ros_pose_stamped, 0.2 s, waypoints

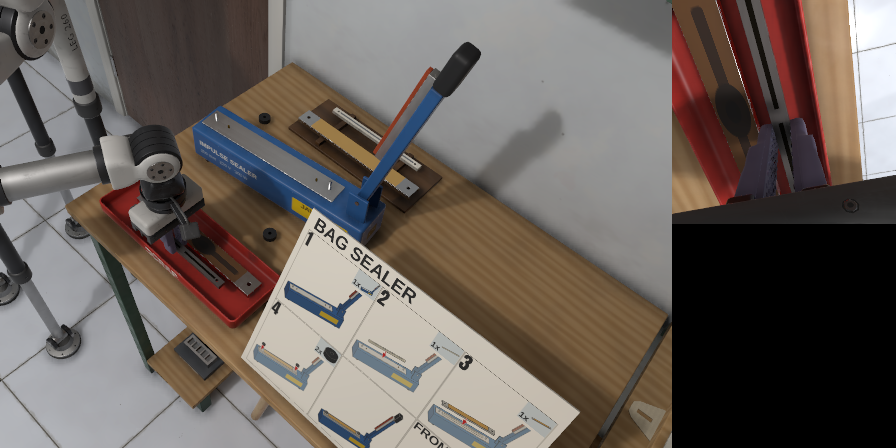R 607 -62 851, 0 0 -100, -13 -99 0, 13. Base. Camera 1092 -437 1725, -26 53 -81, 83 55 9
pose: {position: {x: 0.6066, y: -0.0621, z: 0.8513}, orientation: {x: -0.998, y: 0.067, z: -0.002, w: 0.001}}
gripper: {position: 0.0128}
base: {forward: 0.0000, left: 0.0000, turn_left: 0.000}

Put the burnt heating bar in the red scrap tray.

pose: {position: {x: 0.6066, y: -0.0621, z: 0.8323}, orientation: {x: -0.998, y: 0.068, z: -0.002, w: 0.001}}
gripper: {position: 0.0004}
base: {forward: 0.0001, left: -0.0001, turn_left: 0.000}
